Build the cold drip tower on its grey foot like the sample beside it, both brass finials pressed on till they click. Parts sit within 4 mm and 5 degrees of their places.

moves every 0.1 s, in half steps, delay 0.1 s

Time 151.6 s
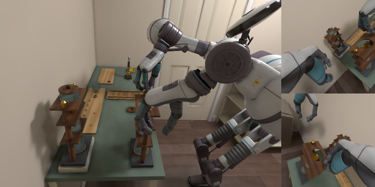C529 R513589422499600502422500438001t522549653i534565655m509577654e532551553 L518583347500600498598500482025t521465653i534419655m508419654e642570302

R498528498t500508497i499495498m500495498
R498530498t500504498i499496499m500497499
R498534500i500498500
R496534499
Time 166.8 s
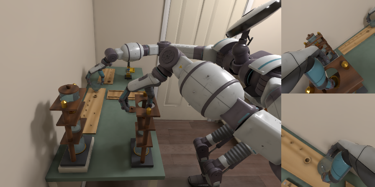C529 R423652552500600500401500488065t522516653i533601655m509602654e554588602 L504604403500600499600500500066t521485654i534399655m509399654e599575315

R502468496t500512499 L500460500
R507458489 L502444500
R516444472500498500500 L502422496
R528436457500494498500 L504410488500502500500e493464505
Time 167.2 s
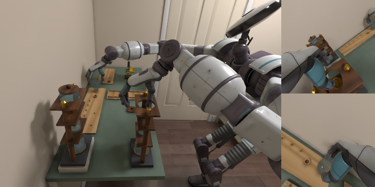C529 R424647551500600500401500488065t521516653i533601655m509602654e554586603 L504597403500600499600500500066t521485654i534399655m509399654e598573316

R536426442500492500500 L511414463500504500500
R543422433500492500500e501464506 L518436436500506500500
R548422425500492500500e499462504 L525480413500506500500
R549422420500490498500 L525520402500508500500
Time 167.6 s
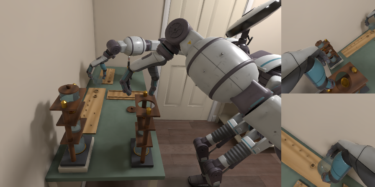C529 R431633540500600500401500483065t521516653i533601655m509602654e555580605 L506580397500600499600500497066t521485654i534399655m509399654e601567314

R547424419500490498500 L523550402500508500500
R547426419500490498500 L522562410500508500500
R549430420500490498500 L521570416500508500500
R551430420500488498500e486468482 L520574420500508500500
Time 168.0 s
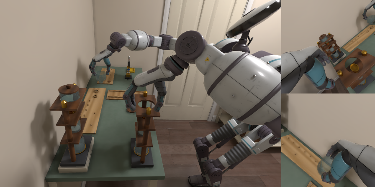C529 R441617524500600500403500477065t521516653i533601655m509602654e554574604 L511588377500600498600500491066t521485654i534399655m509399654e620571307

R551432420500488498500e490466485 L520578422500508500500
R551432418498488500500e486466480 L520580424502508500500
R551436416498488500500e483472476 L520582426502508500500
R551436416500488498500e481470471 L517582432500506500500e565500494
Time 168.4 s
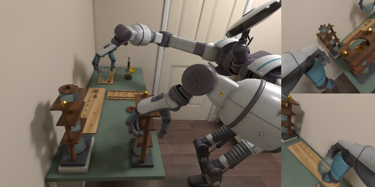C529 R451603507500600500405500469065t521516653i533601655m509602654e552567600 L515604361500600499599500485066t521485654i534399655m509399654e638574303

R551438414500486498500e478470465 L515574445
R551434414500486500500e480466465 L510562457500502502500
R553446414500488498500e479468463 L507552475
R553442414500488498500e479466459 L504532486
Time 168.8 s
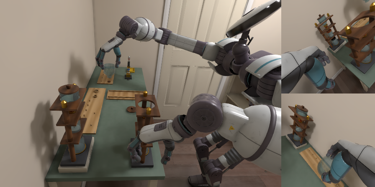C529 R462590489500600500408500460065t521516653i533601655m509602654e548561594 L518619349500600499598500482066t521485654i534399655m509399654e649574302

R554444412500488500500e478464453 L502516496
R554448412500488500500e478466451
R556450410500488500500e478470449
R556448408498488498500e479466445
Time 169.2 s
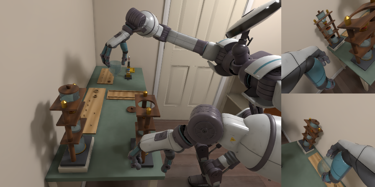C529 R473579471500600501412500452065t521516653i533601655m509602654e543554585 L519624347500600499598500482066t521485654i534399655m509399654e650574302

R558456409498488498500e479472443
R556454406500488500500e480468437
R559466405500488500500e480470433
R559464403500490500500e483466429
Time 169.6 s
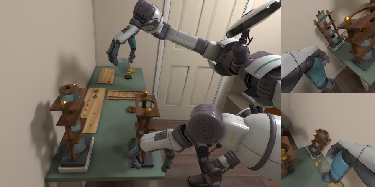C529 R485569452500600500416501445065t521516653i533601655m509602654e539547572 L519624347500600499598500482066t521485654i534399655m509399654e650574302

R561470405500490500500e485470430
R561476403500490500500e485476426
R561484401498490500500e488476424
R561496401498492500500e488482420
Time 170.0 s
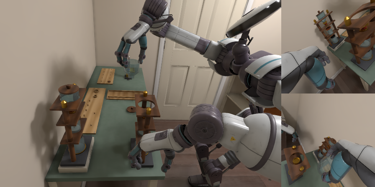C529 R497563432500600501421500439065t521516653i533601655m509602654e535541557 L518624347500600499598500482066t521485654i534399655m509399654e650574302

R559512403498494500500e490488422
R556528408500494500500e489500426
R546544427e491506442
R533554450
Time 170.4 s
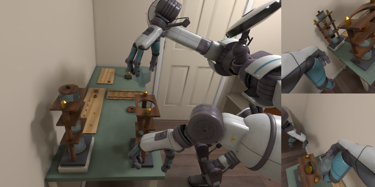C529 R510565412500600501424501435065t521516653i533601655m509602654e533538541 L519624347500600499598500482066t521485654i534399655m509399654e650574302

R518550472
R510536487
R502518496
R500508500
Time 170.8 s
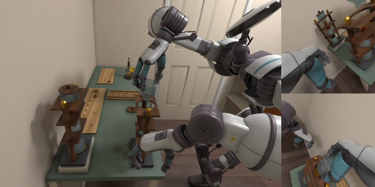C529 R514575404500600501424501435065t521516653i533601655m509602654e531541535 L518624347500600499598500482066t521485654i534399655m509399654e651574302

hold
hold
R500500500
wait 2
R500512502
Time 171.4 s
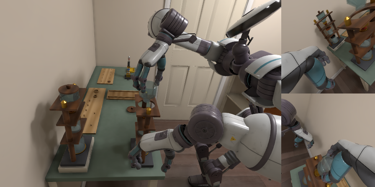C529 R514576404500600500424500435065t521516653i533601655m509602654e531542535 L518624347500600499598500482066t521485654i534399655m509399654e651574302

R502522502
R502524502
R500518500
R500518500
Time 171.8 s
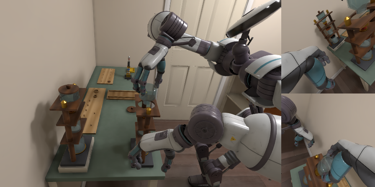C529 R515579404500600500424500435065t521516653i533601655m509602654e531544536 L518624347500600499598500482066t521485654i534399655m509399654e651574302

R502520500
R500526500e498510502
R500532500e498512504
R500538500e497514506
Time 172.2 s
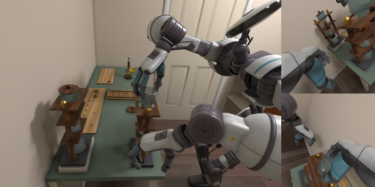C529 R515584404500600501424500435065t521516653i533601655m509602654e530547536 L518624347500600499598500482066t521485654i534399655m509399654e651574302

R500538500
R500524498
hold
R502502500
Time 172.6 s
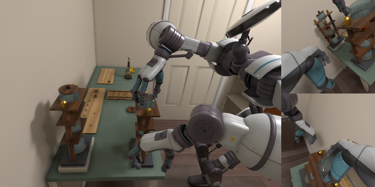C529 R514591404500600500424500435065t521516653i533601655m509602654e530550537 L518624347500600499598500482066t521485654i534399655m509399654e651574302

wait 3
Rt501506500i500497500m500497500
R500500500t501500500i500499500m500499500
Rt500499500i500501500m500501500
hold
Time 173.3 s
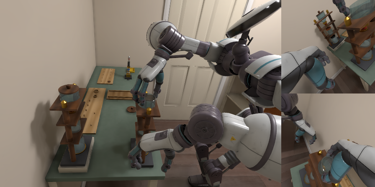C529 R515591404500600500424500435067t522515653i534601655m509602655e530550537 L518624347500600499598500482066t521485654i534399655m509399654e651574302

Rt499500500i500501500m500501500
R500498500t500499500i500502500m500502500
R500490498t500495500i500506500m500505500
R500480500t500493500i500506500m500506500
R498462502t500495500m500504500
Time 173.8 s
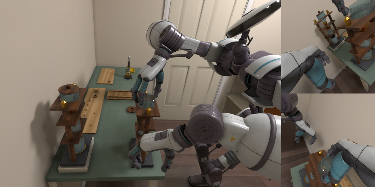C529 R515590404500600500424500435075t521511653i534606655m509607655e530549537 L518624347500600499598500482066t521485654i534399655m509399654e651574302

R495448509m500501500
R480450532500504500500m500499500
R464466560500506500500t500503500i500499500m500498500e509484554
R453496585500508500500t500506500i500496500m500495500
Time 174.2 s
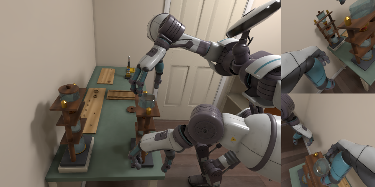C529 R512581408500600501423500436080t521508653i534608655m509609655e531546538 L519624347500600499598500482066t521485654i534399655m509399654e651574302

R453524597500510500500t500509500i500493500m500492500
R459550598500512500500t500511500i500490500m500490500
R464558594500512500500t500511500i500489500m500490500e513538586
R470566589500512498500t500510500i500489500m500489500e516536581
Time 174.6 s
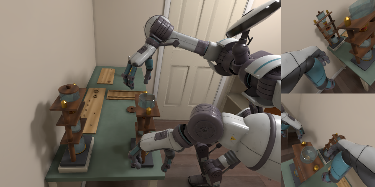C529 R503586428500600500419500442060t521519653i534599655m509599655e533550555 L518624347500600499598500482066t521485654i534399655m509399654e651574302

R475570587500514500500t500509500i500490500m500489500e518536579
R479574586500514500500t500509500i500490500m500489500e522538577
R481582586502514500500t500509500m500495500
R483578585502514500500t500503500i500494500m500495500
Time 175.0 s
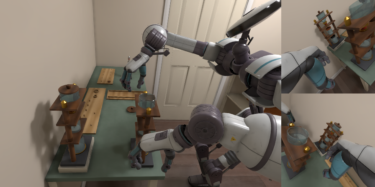C529 R498601446500600500414500450034t521530653i534586655m509585655e537558572 L519624347500600499598500482066t521485654i534399655m509399654e651574302

R487582583502514500500t500503500
R492582582500514500500t500502499i500497499m500497499e532540567
R494582580500514500500t500501500i500499500m500499500e534538565
R496584578500514500500i500499500m500499500e535540559
